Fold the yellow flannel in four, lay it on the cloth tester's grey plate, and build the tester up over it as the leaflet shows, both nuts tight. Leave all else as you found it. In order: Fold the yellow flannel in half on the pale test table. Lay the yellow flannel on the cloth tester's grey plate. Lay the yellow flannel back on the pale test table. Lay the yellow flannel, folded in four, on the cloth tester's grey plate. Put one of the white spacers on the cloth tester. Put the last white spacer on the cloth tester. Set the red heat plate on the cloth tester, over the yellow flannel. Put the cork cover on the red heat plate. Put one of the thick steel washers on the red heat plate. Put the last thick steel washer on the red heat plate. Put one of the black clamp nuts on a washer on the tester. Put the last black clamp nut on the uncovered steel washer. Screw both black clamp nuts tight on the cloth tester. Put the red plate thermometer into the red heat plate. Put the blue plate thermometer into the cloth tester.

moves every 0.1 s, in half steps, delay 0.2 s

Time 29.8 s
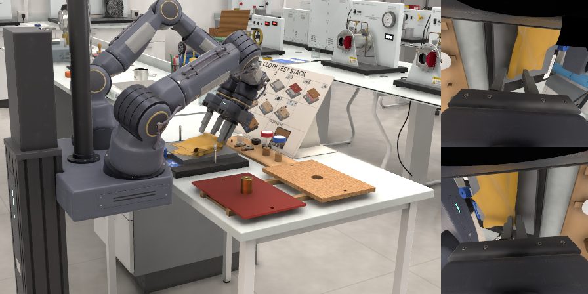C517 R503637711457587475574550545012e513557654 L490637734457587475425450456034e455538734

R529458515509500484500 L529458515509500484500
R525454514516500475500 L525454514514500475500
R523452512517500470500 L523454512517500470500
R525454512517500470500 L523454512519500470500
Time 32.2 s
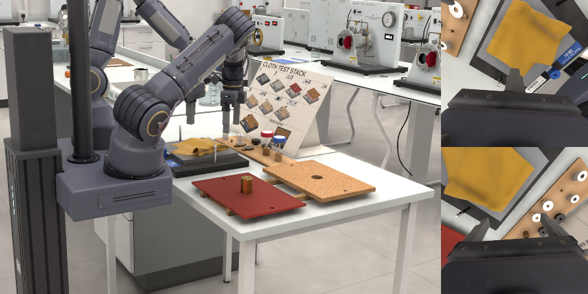C517 R510628719500600501525499597110e508540645 L477626722500600500455500411000e422511720

R485512505500462500500 L481512463500476500500e508494478
R485512505500462500500 L483512461500476500500
R485512505502462500500 L483512461500476500500
R485510505502462500500 L481514461500476500500
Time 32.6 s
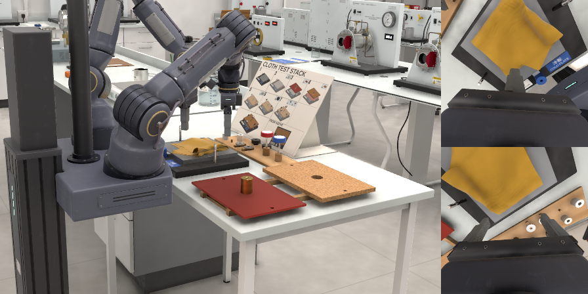C517 R507631721500600500497500600110e509543647 L473629714500600500472500404000e422510716

R484510503500464500500 L481514461500476500500
R482512503500462500500 L481512461500474500500
R485512505500464500500 L481512463500476500500
R487508505500472500500 L484510468500482500500
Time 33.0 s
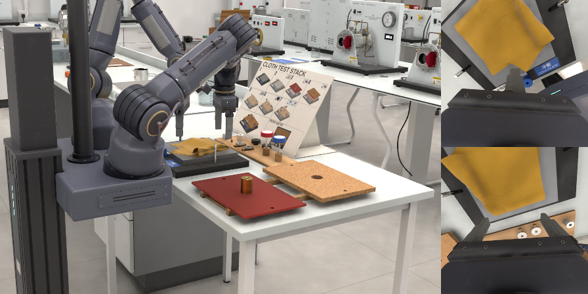C517 R504634722500600500469500595110e510545649 L469632706500600501490501400000e424509711

R492504501500482500500 L490506479500488500500
R494502499500490500500 L494502489498494500500
hold
hold
